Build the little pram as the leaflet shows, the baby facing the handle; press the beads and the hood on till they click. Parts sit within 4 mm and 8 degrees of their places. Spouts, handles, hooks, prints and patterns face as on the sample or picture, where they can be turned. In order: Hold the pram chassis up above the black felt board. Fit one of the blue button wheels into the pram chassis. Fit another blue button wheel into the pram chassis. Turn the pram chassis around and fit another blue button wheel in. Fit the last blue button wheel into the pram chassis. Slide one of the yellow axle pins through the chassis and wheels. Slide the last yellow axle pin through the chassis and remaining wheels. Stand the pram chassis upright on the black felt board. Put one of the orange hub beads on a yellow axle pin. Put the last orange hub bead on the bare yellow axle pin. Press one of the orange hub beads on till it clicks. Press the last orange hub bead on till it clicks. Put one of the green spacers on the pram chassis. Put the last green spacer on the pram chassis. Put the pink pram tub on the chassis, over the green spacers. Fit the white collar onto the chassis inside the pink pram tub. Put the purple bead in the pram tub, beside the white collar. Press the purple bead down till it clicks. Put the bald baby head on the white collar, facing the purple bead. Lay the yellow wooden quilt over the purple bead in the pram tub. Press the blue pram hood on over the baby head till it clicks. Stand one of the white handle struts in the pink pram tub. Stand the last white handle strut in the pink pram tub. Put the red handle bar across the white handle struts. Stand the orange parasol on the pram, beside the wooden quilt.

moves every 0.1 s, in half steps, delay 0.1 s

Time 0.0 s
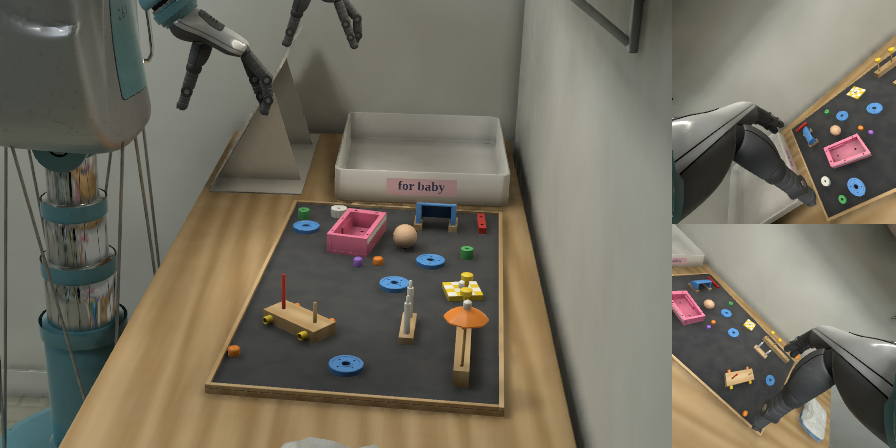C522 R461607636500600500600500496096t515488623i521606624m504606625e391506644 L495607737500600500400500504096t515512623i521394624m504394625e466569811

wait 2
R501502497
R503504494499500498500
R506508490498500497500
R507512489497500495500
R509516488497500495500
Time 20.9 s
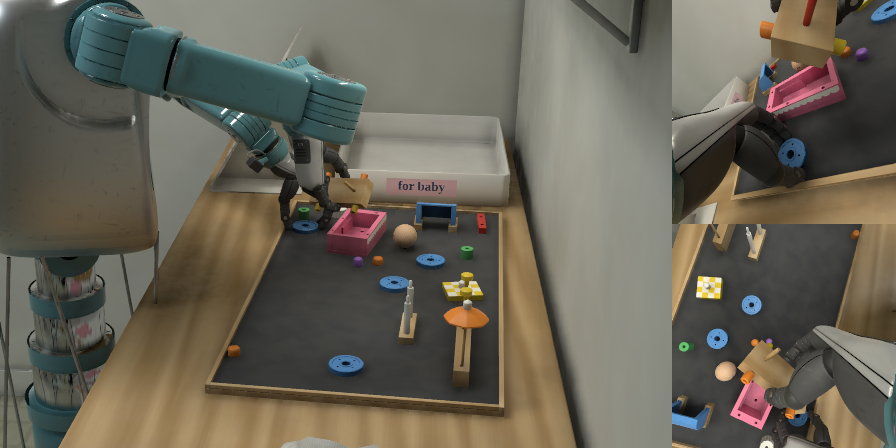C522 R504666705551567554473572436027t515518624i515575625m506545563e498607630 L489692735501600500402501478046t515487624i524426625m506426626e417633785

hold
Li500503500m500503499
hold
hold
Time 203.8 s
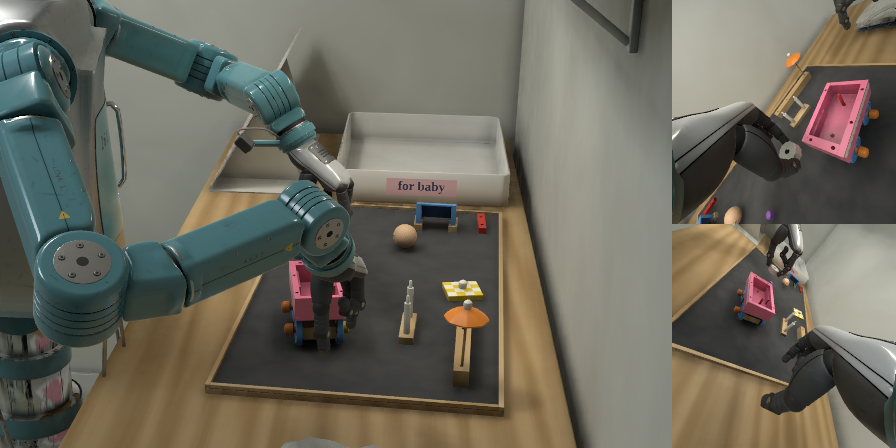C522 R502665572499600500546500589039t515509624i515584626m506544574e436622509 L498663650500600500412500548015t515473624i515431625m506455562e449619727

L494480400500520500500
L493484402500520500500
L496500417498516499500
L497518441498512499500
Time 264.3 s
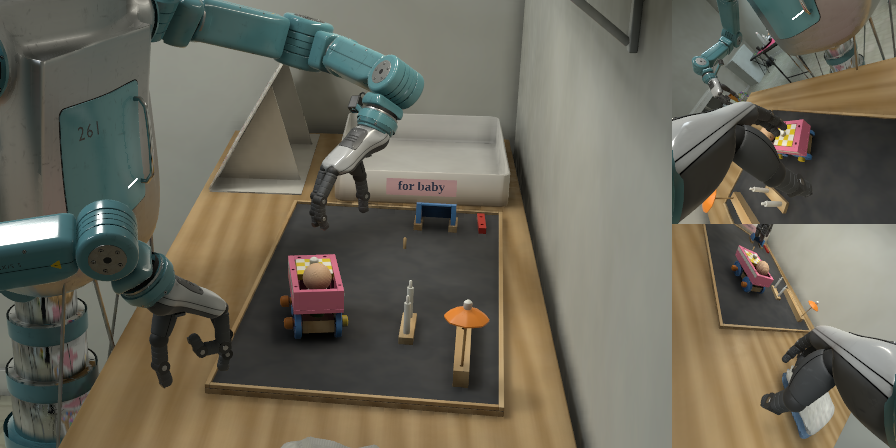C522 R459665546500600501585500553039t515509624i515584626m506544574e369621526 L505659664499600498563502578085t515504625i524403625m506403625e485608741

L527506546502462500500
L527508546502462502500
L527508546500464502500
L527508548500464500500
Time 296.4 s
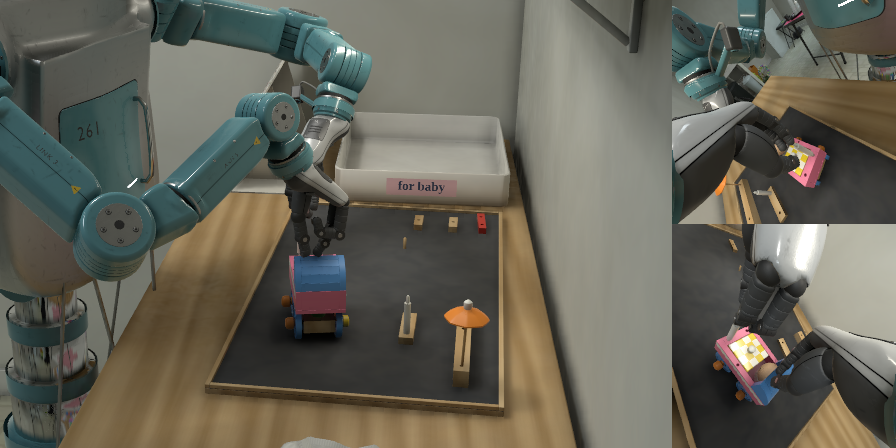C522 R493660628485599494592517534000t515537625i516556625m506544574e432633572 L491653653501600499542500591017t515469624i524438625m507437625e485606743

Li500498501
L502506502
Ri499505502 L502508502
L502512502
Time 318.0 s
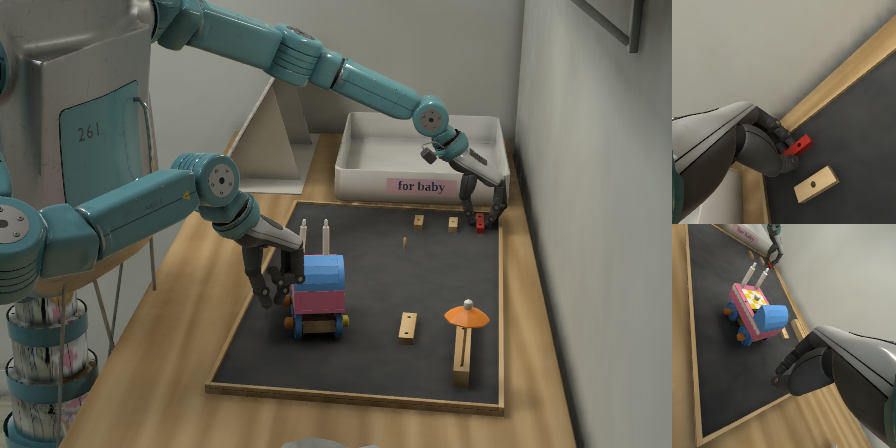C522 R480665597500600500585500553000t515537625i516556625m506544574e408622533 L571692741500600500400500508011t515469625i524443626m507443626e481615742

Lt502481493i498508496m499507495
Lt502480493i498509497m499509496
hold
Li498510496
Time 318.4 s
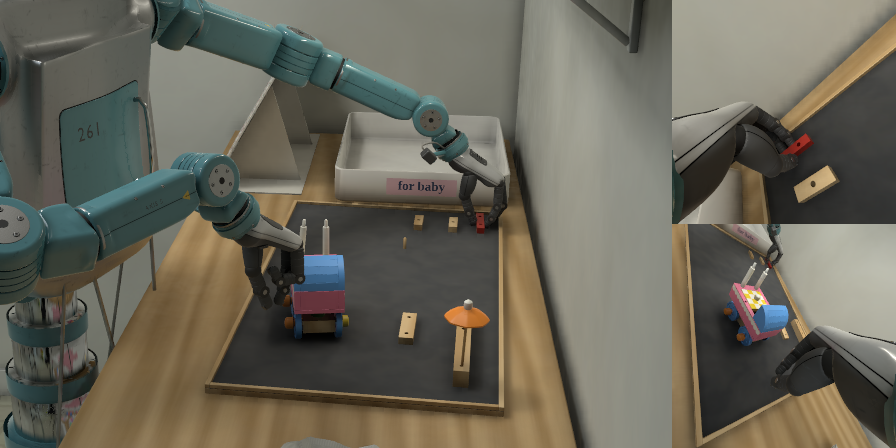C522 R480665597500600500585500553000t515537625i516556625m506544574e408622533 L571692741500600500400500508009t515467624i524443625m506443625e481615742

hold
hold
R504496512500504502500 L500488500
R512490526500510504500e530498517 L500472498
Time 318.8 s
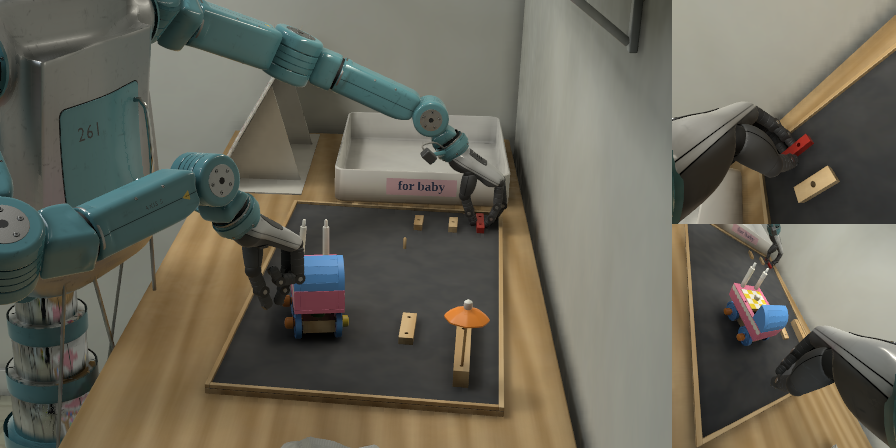C522 R480665597500600500585500552000t515537625i516556625m506544574e409622534 L571692741500600500400500508009t515467624i524444625m506443625e481614743

R521480546498520508500 L492452492500504500500
R527474562496526510500 L480442478500510500500
R529472571496530510500 L459448457500520500500
R531470575496532512500 L443460435500530500500
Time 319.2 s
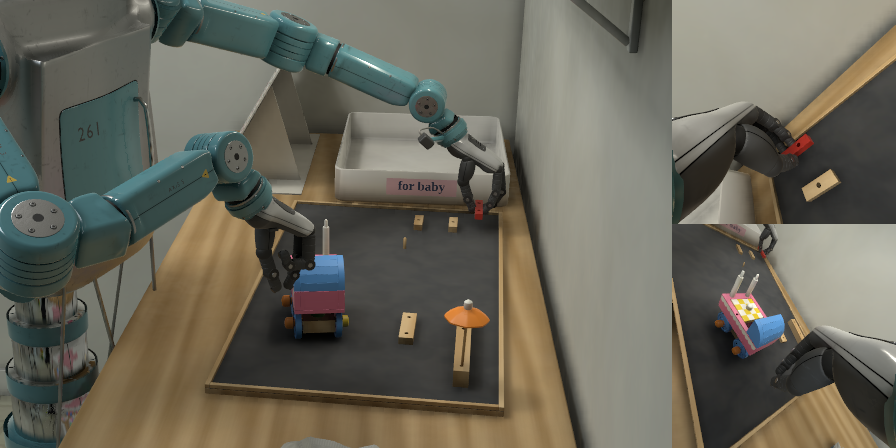C522 R485661608494600499592506539000t515537625i516556625m506544574e423622544 L568682738501600500401501513009t515467624i524444625m506443625e476606753

R533470575496532512500 L435468425500534502500
R533472573494530510500 L433470423500536502500
R527490562494526508500 L433470421498536502500
R519508546496520506500 L433470421498534500500
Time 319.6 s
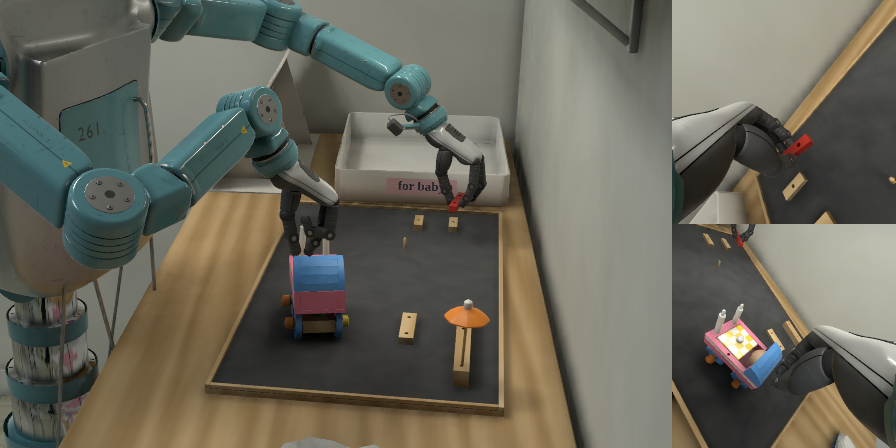C522 R491655624485599498597516516000t515537625i516556625m506544574e437620562 L554675722501600501407500537009t515467624i524444625m506443625e470600761

R510520524498512504500 L435470421500534500500
R502522508 L435470423500536502500
R500518500 L435470423498536502500
R500512500e498500494 L433470423498536502500
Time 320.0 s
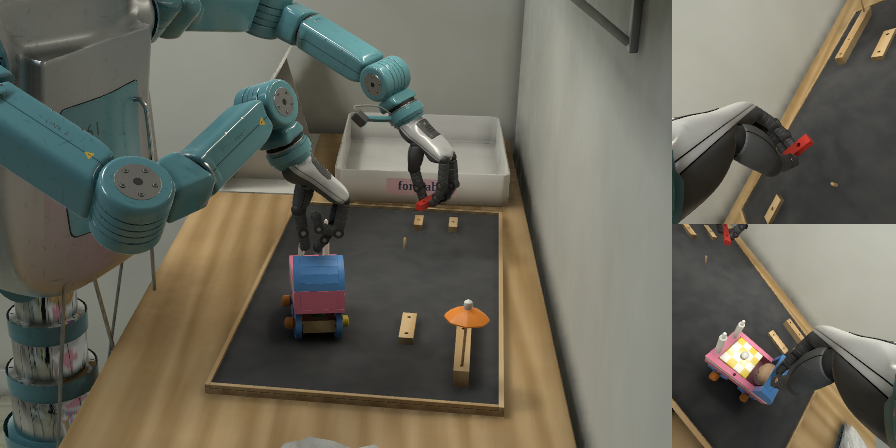C522 R493659628482598498598519508000t515537625i516556625m506544574e439621567 L540668706501600501420500560009t515467624i524444625m506443625e467597764

L435470423500534502500
R500504500 L435470423500534502500e508492496
L435470423498536500500
Ri500502501 L435470425498534500500
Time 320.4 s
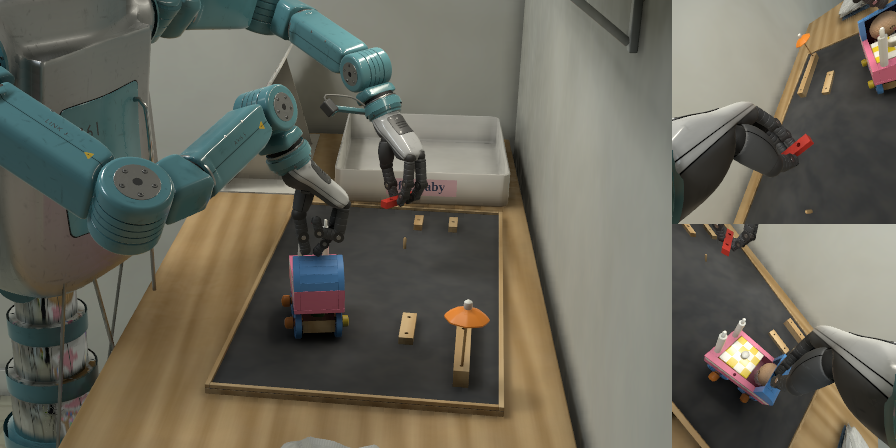C522 R493660628482598498598518508000t515537625i516555625m506544574e439621566 L525661689500600500438500578009t515467624i524444625m506443625e468596763

L435472425500534502500
L435470423500534502500
Ri499503501 L435470423500534502500
L435472423500534502500
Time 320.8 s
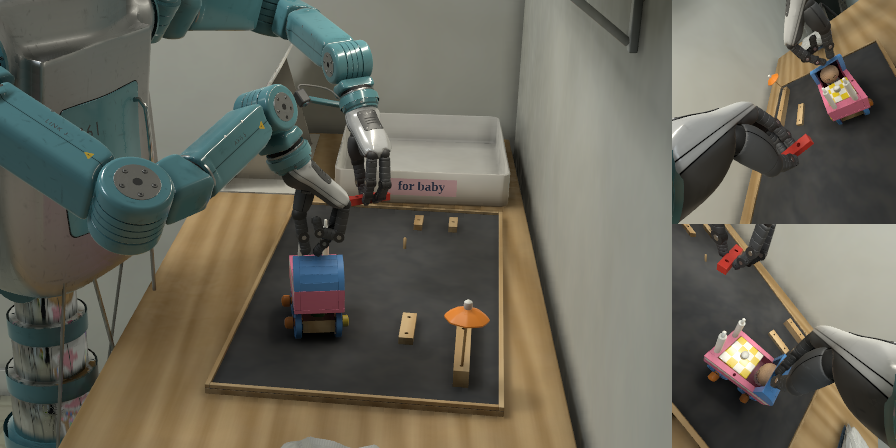C522 R493660628482598498598518508000t515537625i516555625m506544574e439621566 L511655673500600500460500591009t515467624i524444625m506443625e473598759

L435472425498536500500
Ri499504501 L439474427498534500500
L447490437500528500500
L459510453500520500500
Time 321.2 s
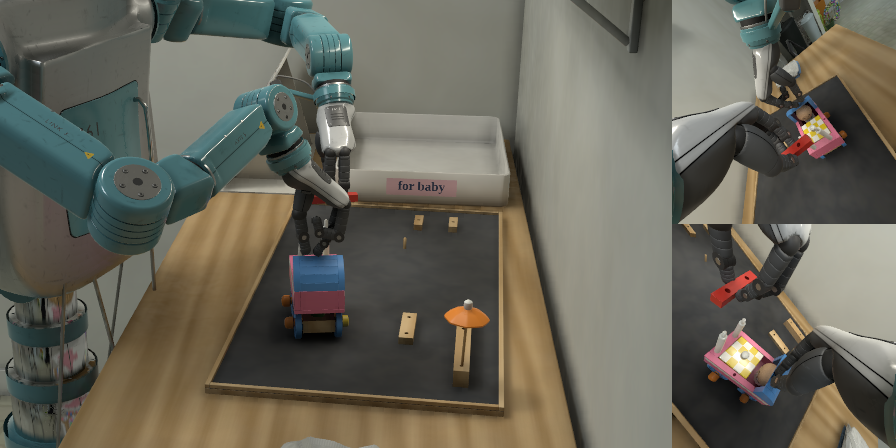C522 R493660628482598498598518508000t515537625i516555625m506544574e439621566 L499650658500600500481500598009t515467624i524444625m506443625e479601752

L478520474500512502500
Ri499504501 L494520492
L502512500
Ri499505501
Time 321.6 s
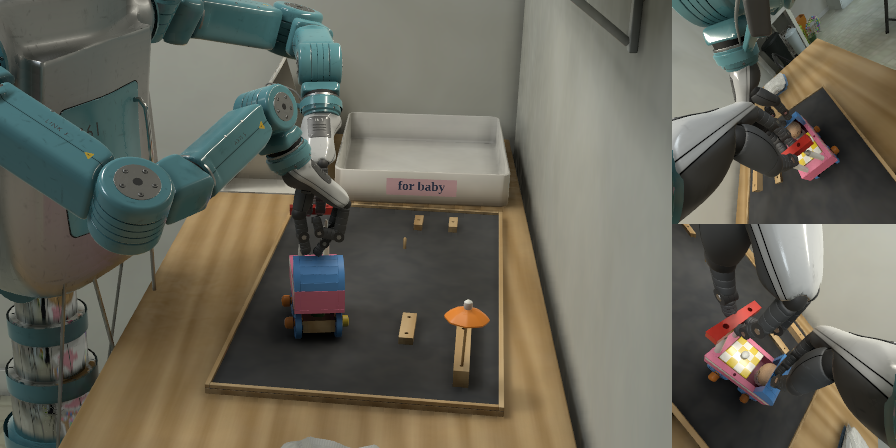C522 R493660628482598498598518508000t515537625i516555626m506544574e439621566 L493653652500600500492500600009t515467624i524444625m506443625e482605747

hold
hold
hold
L500502500500500498500
L500502500500500494500
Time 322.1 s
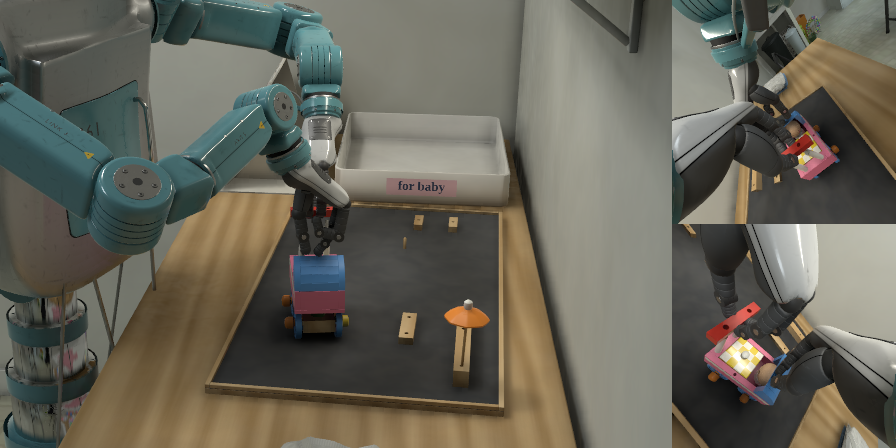C522 R493660628482598498598518508000t515537625i516556626m506544574e439621566 L493653652500600500491500600009t515467624i524444625m506443625e482605747

L500500500500502492500
Ri499505500 L500500500500502490500
L498500500500502488500
L498502502500504486500
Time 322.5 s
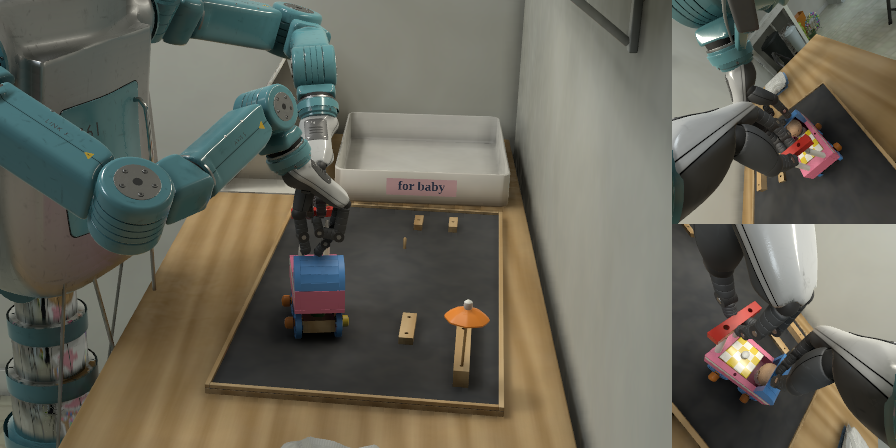C522 R493660628482598498598518508000t515537625i516557625m506544574e439621566 L493653652508600500493501600009t515467624i524444625m506443625e482605748

L498502502500504486500
Ri499503502 L500500500500502488500
L500500498500502490500
L500502500502502494500
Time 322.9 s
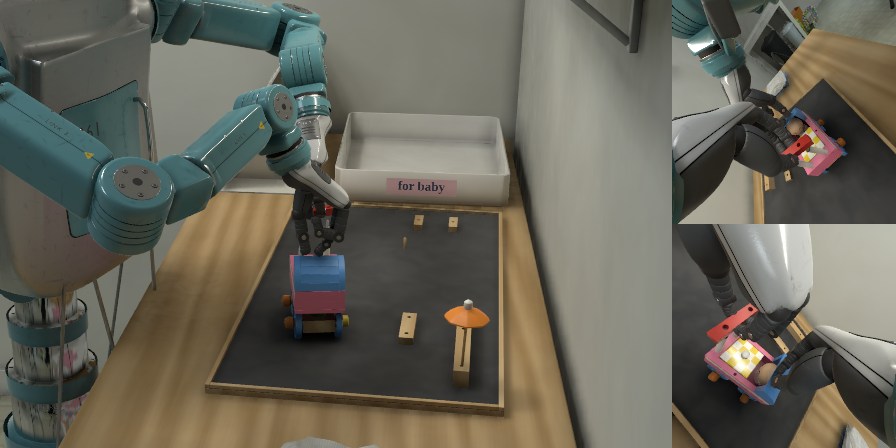C522 R493660628482598498598518508000t515537625i516557625m506544574e439621566 L494653652517599499495501600009t515467624i524444625m506443625e481606748

L500506500
L502506500
L500508500
L500508500
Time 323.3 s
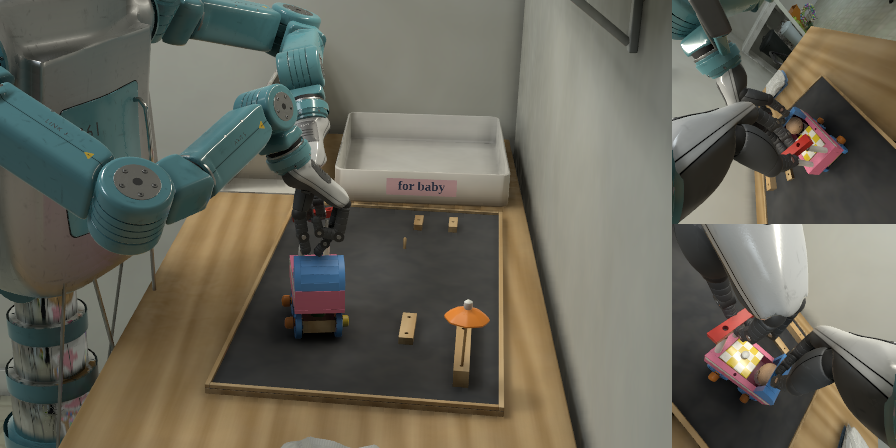C522 R493660628482598498598518508000t515537625i516556626m506544574e439621566 L494654652518598500495501600009t515467624i524444625m506443625e481606748

L494506500e500496502
L490506500
L492504500500500502500
L498504500500500506500
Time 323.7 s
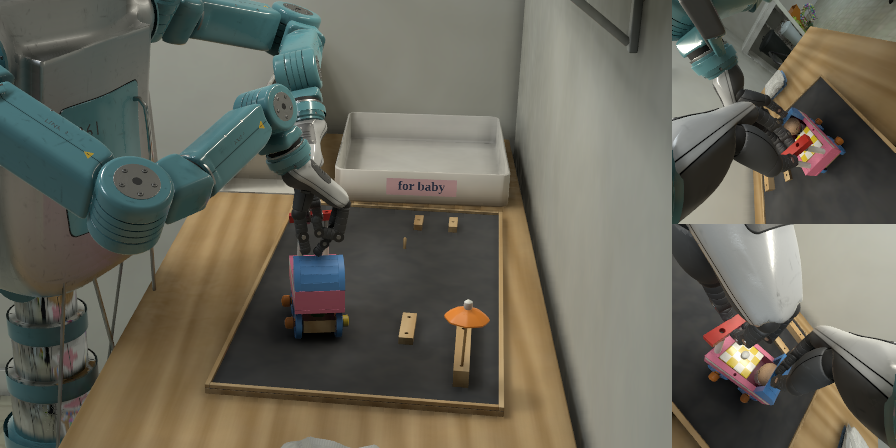C522 R493660629482598498598518508000t515537625i516556626m506544574e439621566 L492655652517598500495501600009t514467624i524444625m506443625e481606748

L504504500500500508500
L504504500498500512500
L506504500498500516500
L506504500500500518500
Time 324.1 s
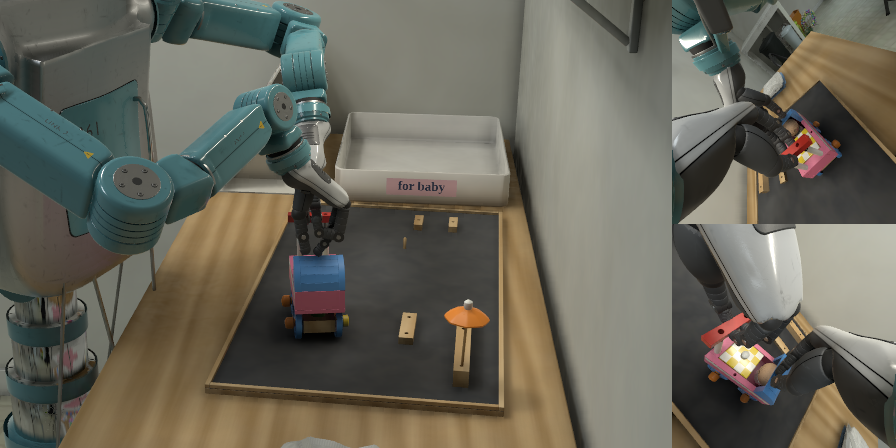C522 R493660628482598498598518508000t515537625i516556626m506544574e439621566 L492656652510599499495501600009t514467624i524444625m506443625e481605748

L504504500500498512500
L502504500500496506500
L502504500500494502500
L504506498500492502500
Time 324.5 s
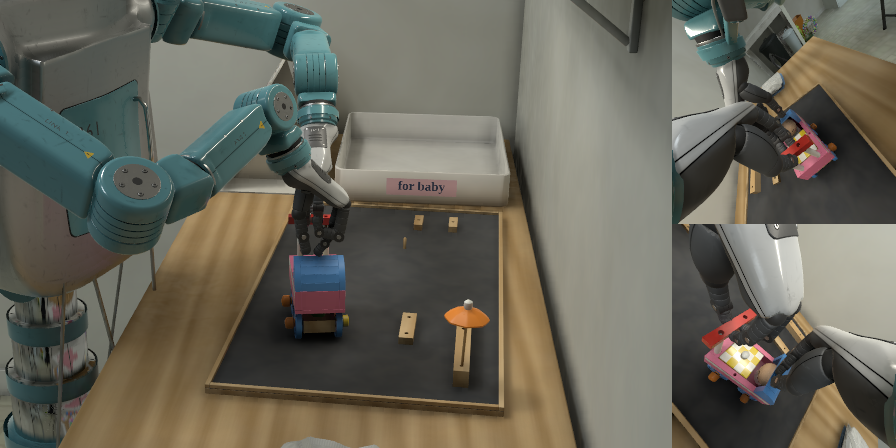C522 R493660628482598498598518508000t515537625i516556626m506544574e439621566 L492656652502600500493500600009t514467624i524444625m506443625e482606747

L504508498500492502500
L502508500500494502500
L502508500
L502508500
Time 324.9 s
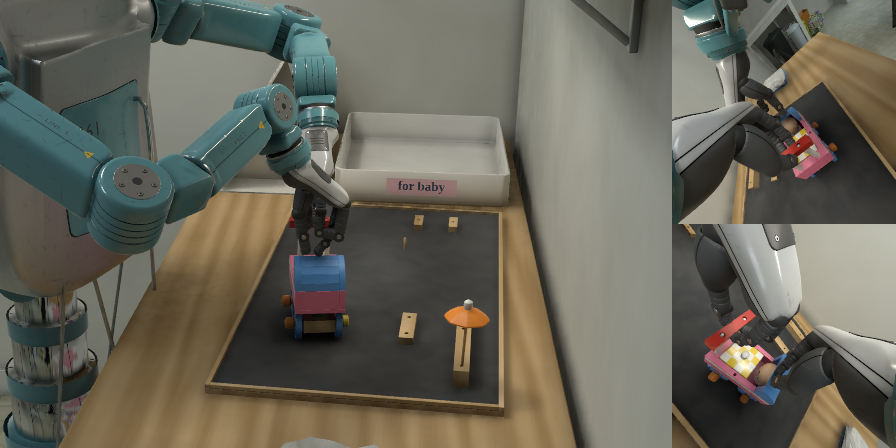C522 R493660628482598498598518508000t515537625i516557626m506544574e439621566 L493658652501600500488500599009t514467624i524444625m506443625e482606747

hold
Ri500504500 L500506500
hold
Ri500503500
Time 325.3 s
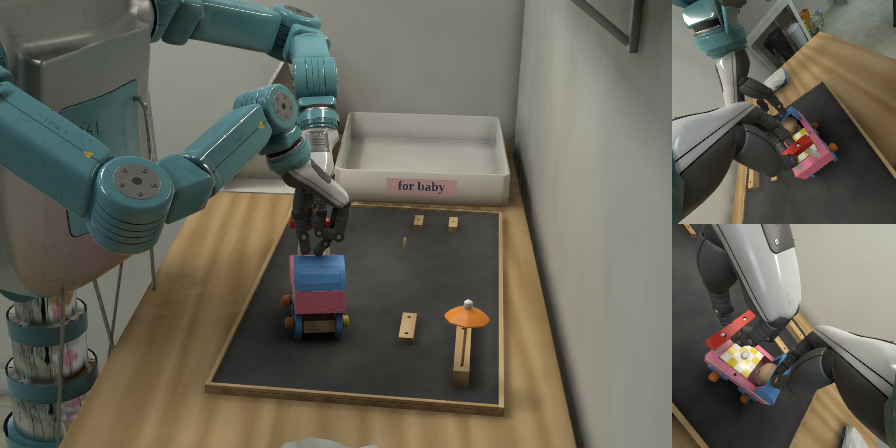C522 R493660628482598498598518508000t515537625i516557625m506544574e439621566 L493658652501600500488500599009t514467624i524444625m506443625e482606747

Lt502485495i498506498m500507497
Lt501495499i499502500m500502499
Lt500501500i500499500m500499500
Lt500501500m500499500
Ri499502502 Lt500502500i500498500m500498500
Lt500502500i500498500m500498500
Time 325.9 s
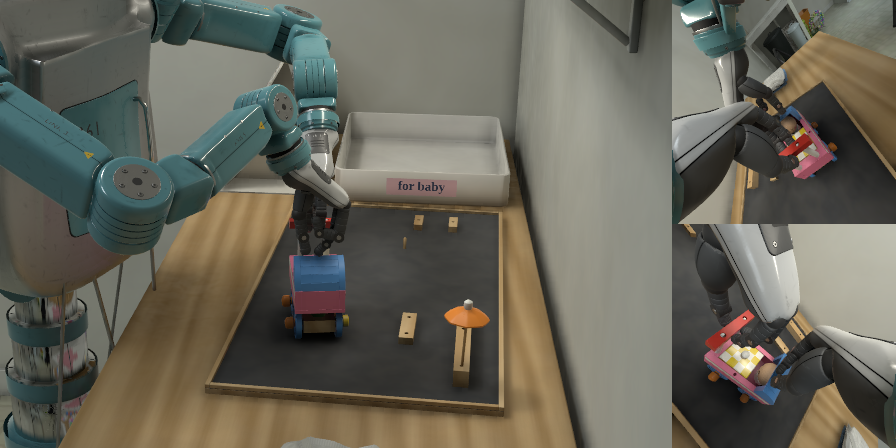C522 R493660628482598498598518508000t515537625i516556625m506544574e439621566 L493659652501600500488500599013t514469624i524442625m506441625e481607747

Lt500505500i500494500m500493500
Lt501503500i500494500m500494500
Lt501501500m500496500
hold
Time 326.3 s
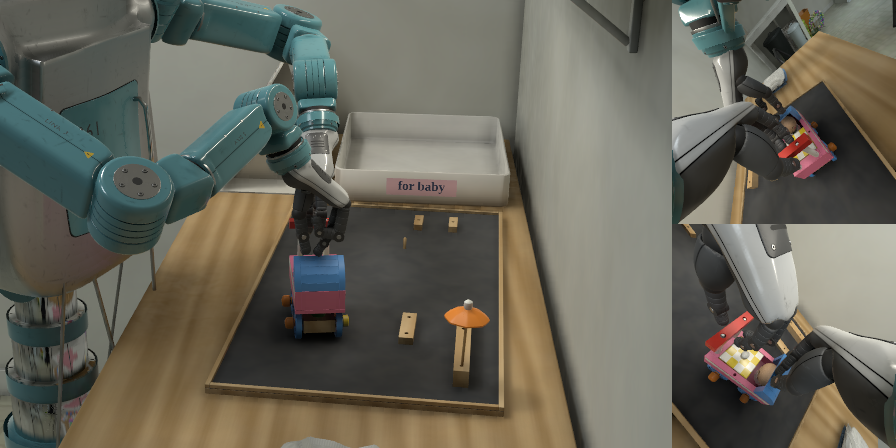C522 R493660628482598498598518508000t515537625i516556626m506544574e439621566 L493659652501600500488500599023t515473624i524436625m506435625e481607747

hold
Ri499504500
hold
hold
Ri499504501
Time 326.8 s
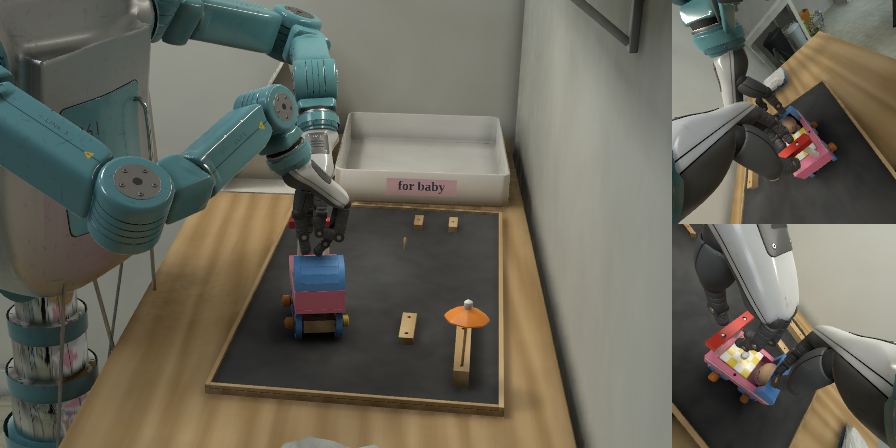C522 R493660628482598498598518508000t515537625i516556625m506544574e439621566 L493659652501600500488500599022t515472624i524435625m506435625e481607747

L500498500
R498494500 L500488500
R498486496500498500500 L502476498500498500500t500499500
R492480478502490496500i500501500 L514464486498494500500
R481484456504482492500i500498500 L529458469498488502500
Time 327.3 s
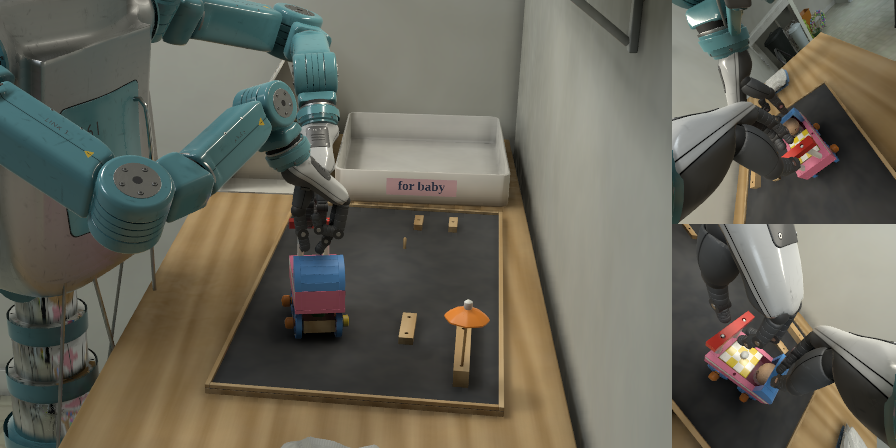C522 R492657627483599498598517511000t515537625i516559626m506544574e438620564 L494654651501600499486501599022t515472624i524435625m506435625e482605746

R473502438506474492500i500497500 L549470447500480502500
R471520431506470490500 L563490431500474502500
R469528427504470488500i500498499 L571502425498470500500e537512421
R469528427504470490500 L571502425498468500500
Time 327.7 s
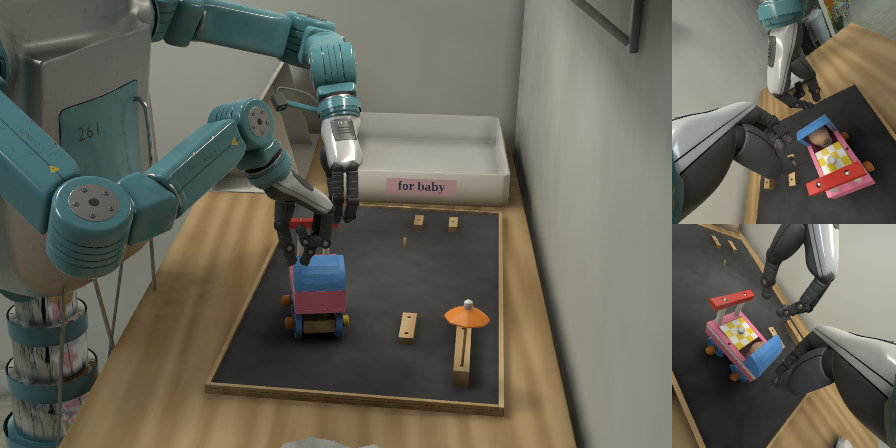C522 R487659614490600499595509529000t515537625i516557626m506544574e429622551 L505650639499600499472501596022t515471624i524435625m506435625e488607737

R469526429504468490500 L571502425498470500500
R471524435502470490500 L571502425500470500500
R479520450502478492500 L571502425500470500500
R485514466502486496500 L571502425498470500500
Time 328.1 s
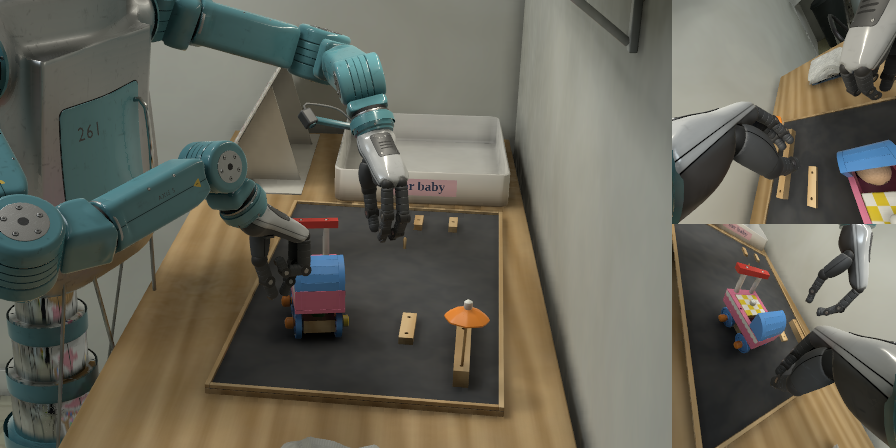C522 R481665599499600500586501551000t515537625i516556625m506544574e410622534 L521651621498600499449500586022t515471624i524435625m506435625e495609713

R494506484 L571502425498470500500
L571504425498468500500
R500500500500500500500 L573504425498468500500
L571506427500470500500
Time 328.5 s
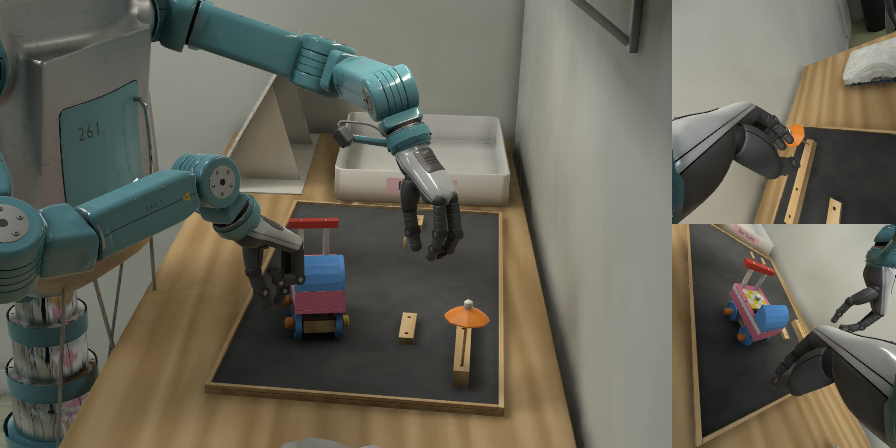C522 R480666597500600500585500553000t515537625i516556625m506544574e408621533 L537651605497600497430500572022t515471624i524435625m506435625e495608691

L559516439500476500500
L545528453500482498500
L528530476498490498500
L510526492498496498500
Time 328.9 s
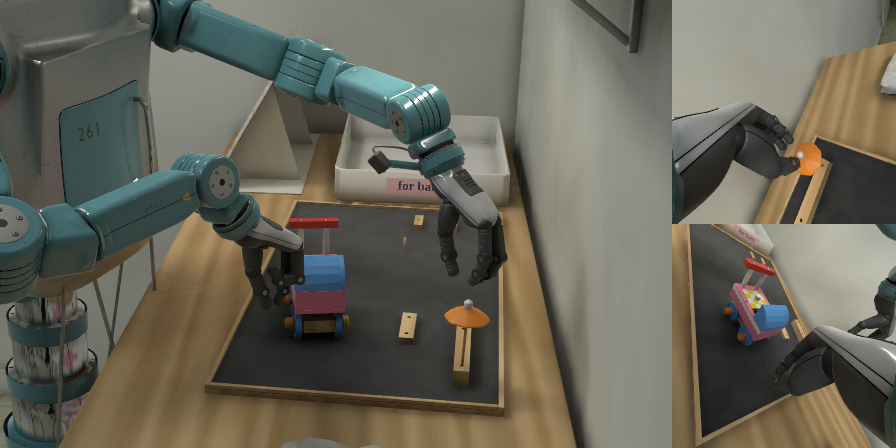C522 R480666597500600500585500553000t515537625i516556625m506544574e408621533 L546655594496600497421499562022t515471624i524435625m506435625e490605673

L502516500500498498500
L500506500
hold
hold
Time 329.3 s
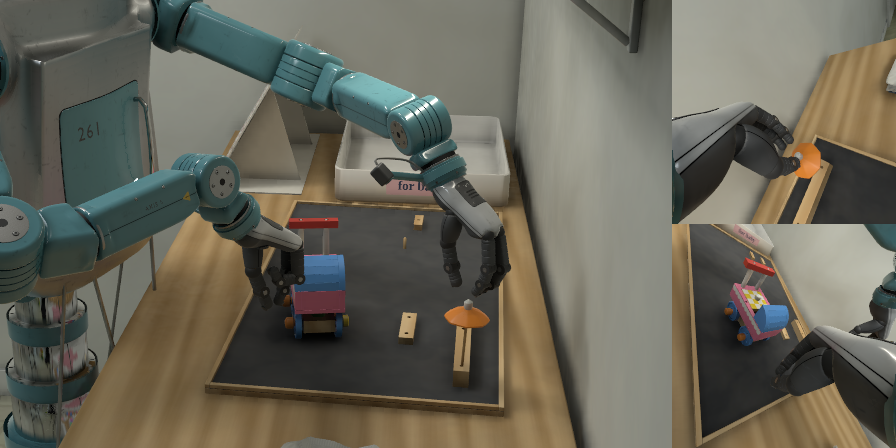C522 R480666597500600500585500553000t515537625i516556625m506544574e408621533 L546658594497600497421500561022t515471624i524435625m506435625e490606672

hold
L500514500
L500528498500502500500
L500534498
L500528500
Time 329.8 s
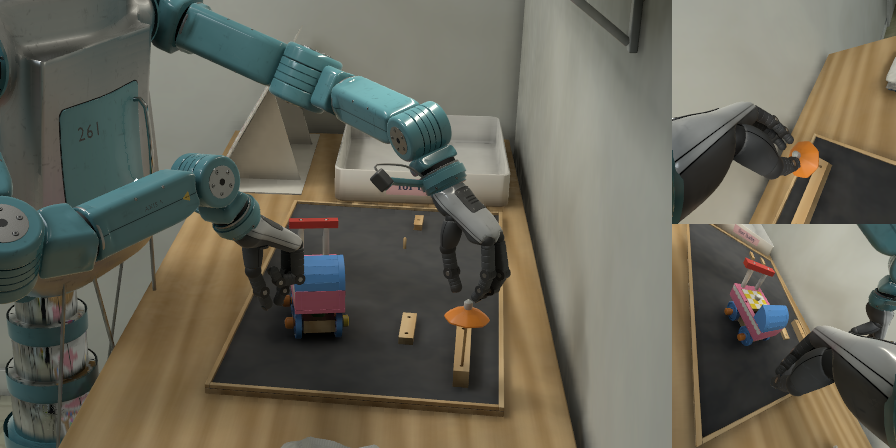C522 R480666597500600500585500553000t515537625i516556625m506544574e408621533 L546660594497600497421500561022t515471624i524435625m506435625e489608672

L500516502
hold
hold
Lt500497500i500503500m500503500
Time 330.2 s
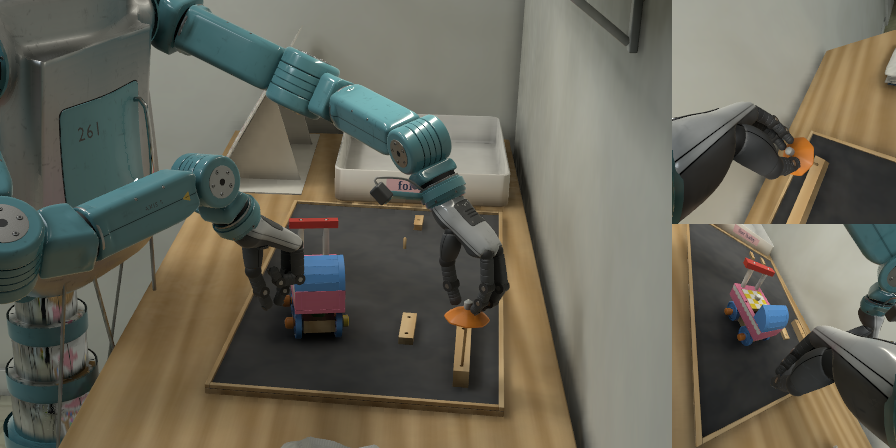C522 R480666597500600500585500553000t515537625i516556625m506544574e408621533 L546664594497600497421500562021t515471624i524435625m506435625e488609671

Lt500495500i500505500m500505500
Li500505500m500505500
Lt500496500i500505500m500506500
Lt500496500i500505500m500505500
Lt500496500i500505500m500506500
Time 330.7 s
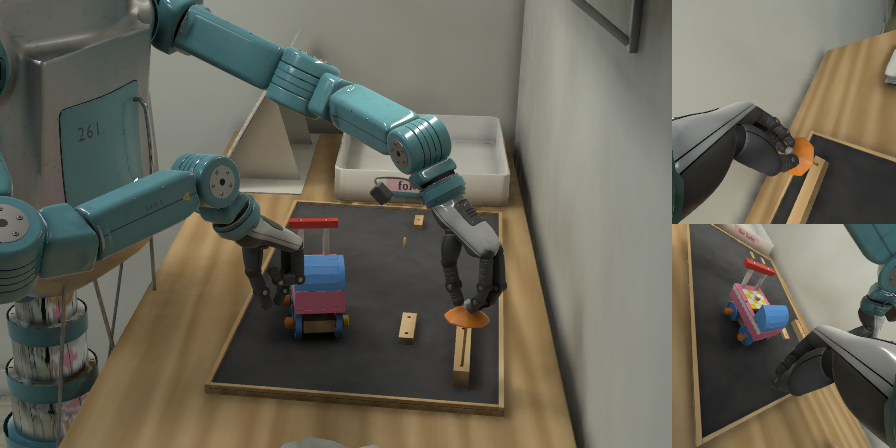C522 R480666597500600500585500553000t515537625i516556625m506544574e408621533 L546664594497600497421500562010t515466624i524441626m506441626e488609671

Lt500496500i500506500m500506500
Lt500501500i500506500m500506500
Lt500496499i500502499m500501499
Lt501490497i499502498m500502498
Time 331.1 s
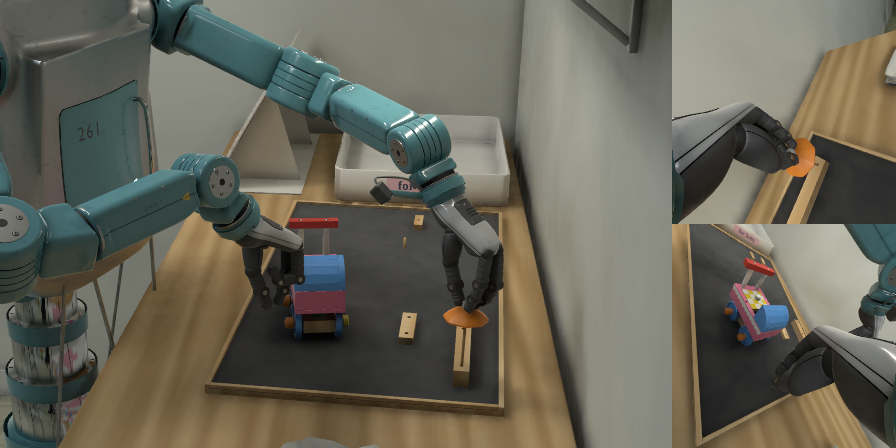C522 R480666597500600500585500553000t515537625i516556625m506544574e408621533 L546664594497600497421500562005t515467625i524447626m507447626e488609671

Lt501488496
Lt501489497i499503499m500504498
Li499505499
Lt500491498m499505498
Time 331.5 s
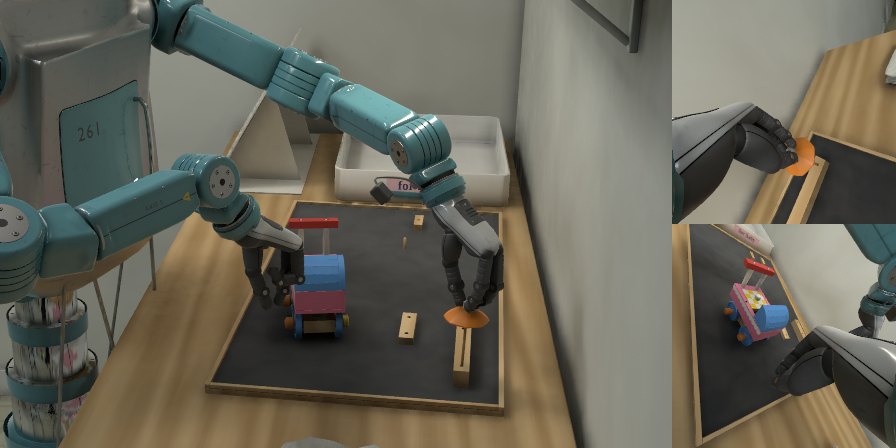C522 R480666597500600500585500553000t515537625i516556625m506544574e408621533 L546664594497600497421500562003t516463624i524445626m507445626e488609671

Li499505498
L500498500
L500488500
L500472500
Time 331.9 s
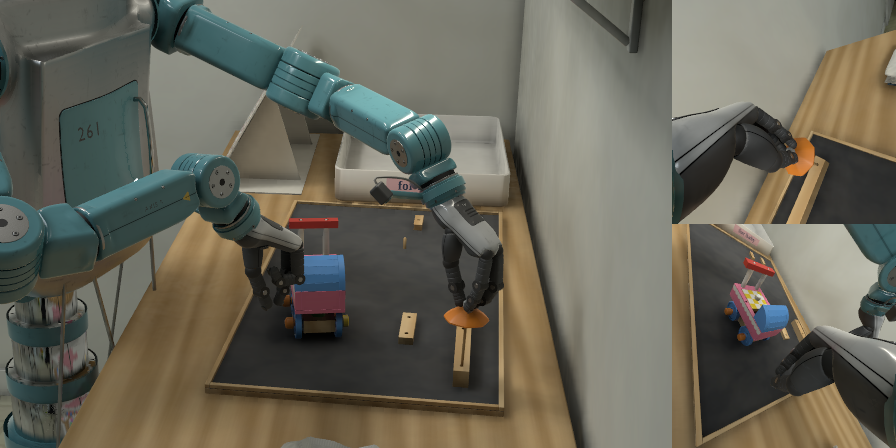C522 R480666597500600500585500553000t515537625i516556625m506544574e408621533 L546664594497600497421500562002t515463625i524445626m506446625e489609671

L500450500e514474512
L498434506500502500500e518468522
L488430522500510500500e525476546
L477434542500518500500
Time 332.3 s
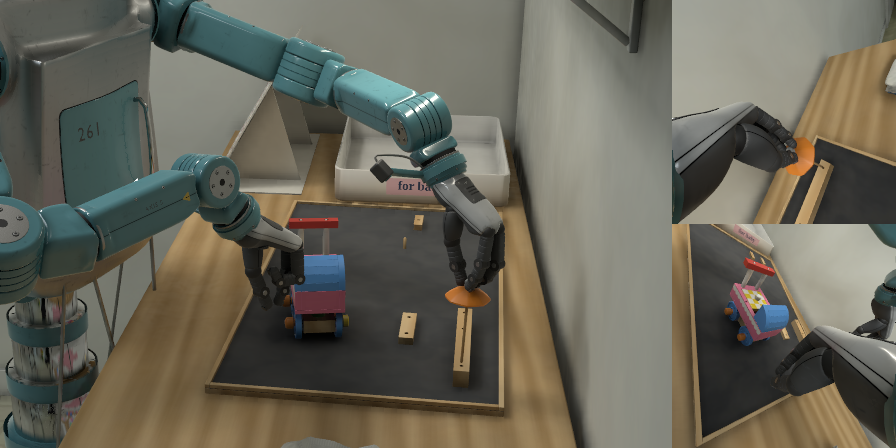C522 R480666597500600500585500553000t515537625i516556625m506544574e408621533 L546652595498600497422500563002t515463625i524445626m506446625e493604677

L467452563500528500500
L459472575500536500500
L453486581500540498500
L451490579500540498500
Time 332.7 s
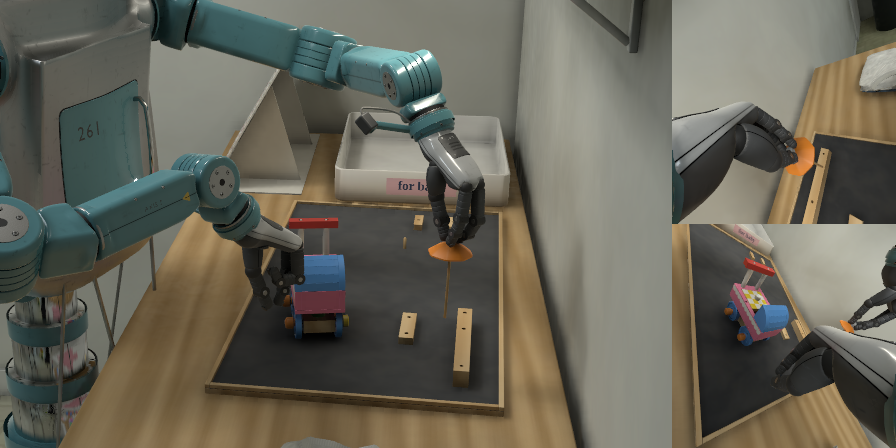C522 R480666597500600500585500553000t515537625i516556625m506544574e408621533 L540644607498600497435501576002t515463625i524445626m506446625e496604693

L449490573502540500500
L447490565502540500500e495496578
L443490557500538500500
L441490551500538500500
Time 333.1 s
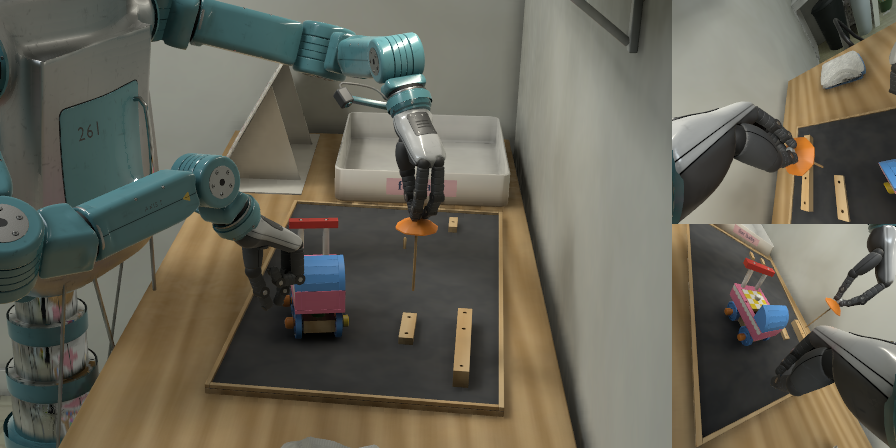C522 R480666597500600500585500553000t515537625i516556625m506544574e408621533 L529641622500600498460502591002t515463625i524445626m506446625e496605713

L439490547502540500500
L437492541502540500500
L435492533500540500500
L433490529500540500500
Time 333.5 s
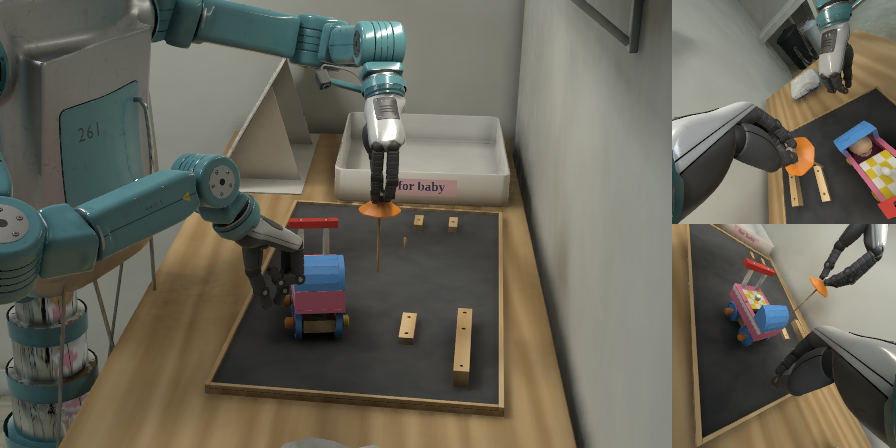C522 R480666597500600500585500553000t515537625i516556625m506544574e408621533 L514639633500600498491502600002t515463625i524445626m506446625e493605726

L430490525502538500500
L428490519502538500500
L426490513502540500500
L428492511502538500500
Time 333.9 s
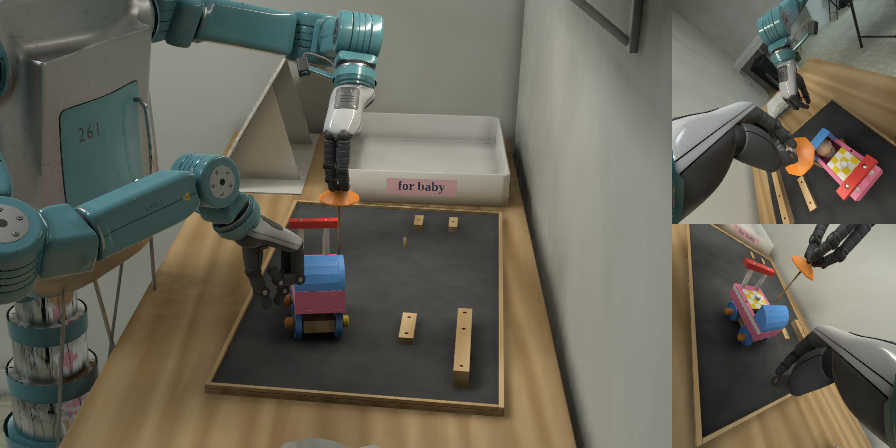C522 R480666597500600500585500553000t515537625i516556625m506544574e408621533 L501637638501600499516501599002t515463625i524445626m506446625e492605730

L436506509502532500500e498500502
L448520507500526500500e496506502
L470526505500516502500t501491497i498505498m500503499e496510502
R500502500 L490524500
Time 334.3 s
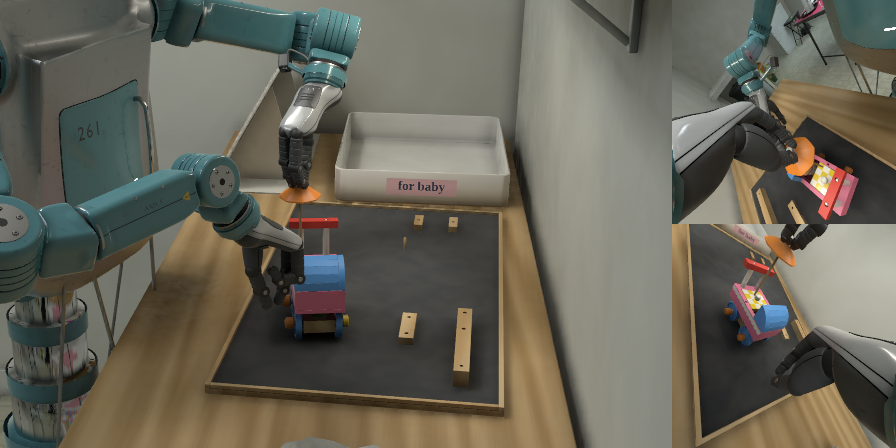C522 R480666597500600500585500553000t515537625i516556625m506544574e408621533 L487638640502600499539500592002t515463625i524445626m506446625e491605730

L500512498
hold
hold
hold
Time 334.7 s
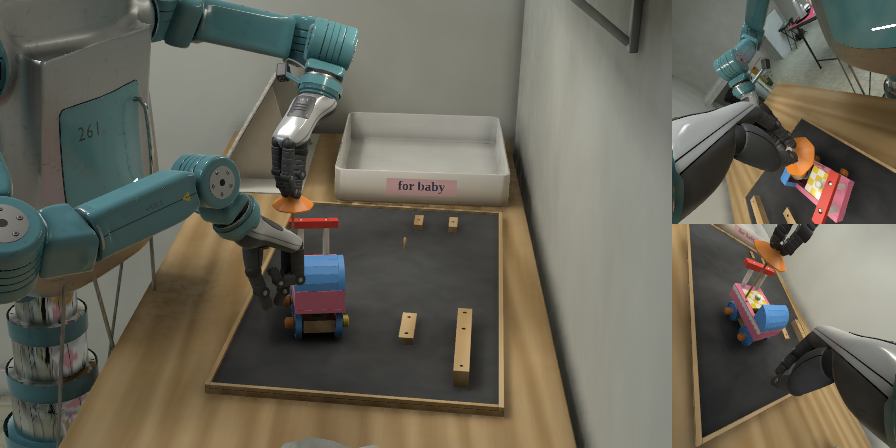C522 R480666597500600500585500553000t515537625i516556625m506544574e408621533 L486641640501600499542500591003t515463625i524445626m506446626e491607731

hold
L502502500498500500500
L502504502494500498500
L502508502494500498500
L502512500496500498500
L502512500498500500500
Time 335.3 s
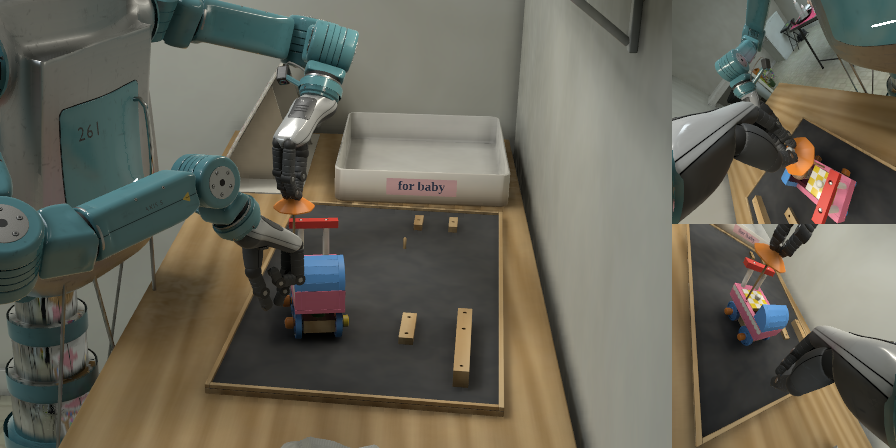C522 R480666597500600500585500553000t515537625i516556625m506544574e408621533 L486642640502600496542503591003t515463625i524445626m506446626e490607732

L500510500
hold
L500508502
hold
hold
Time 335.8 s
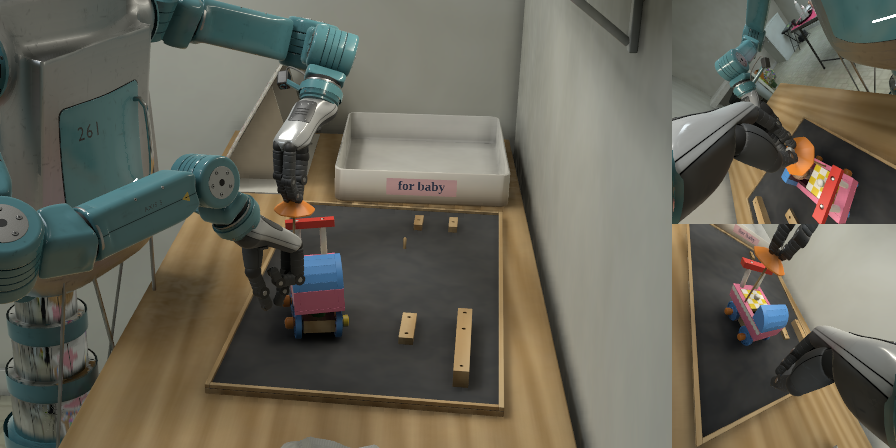C522 R480666597500600500585500553000t515537625i516556625m506544574e408621533 L486643640502600495542504591002t515463625i524445625m506446625e490608733

L500502502
L500494502
L500488500
L500484500
hold
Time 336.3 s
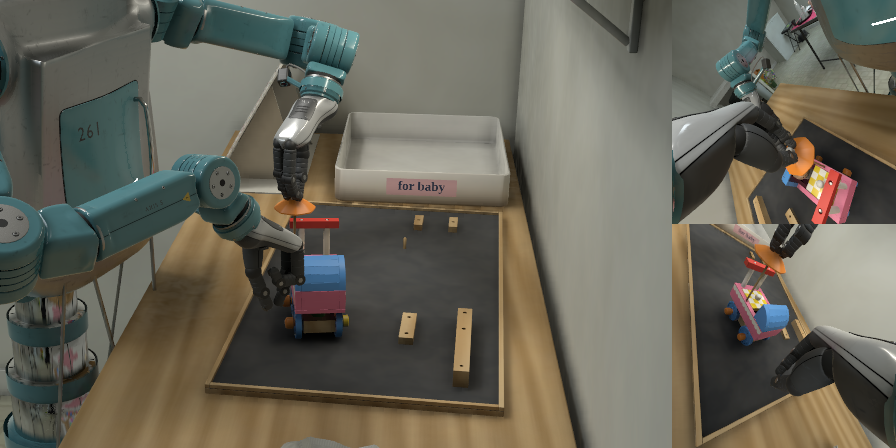C522 R480666597500600500585500553000t515537625i516556625m506544574e408621533 L486641640502600495542503591003t515463625i524445625m506446626e490608732

L500496500
hold
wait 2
L498502500500500498500
L494506498500500496500
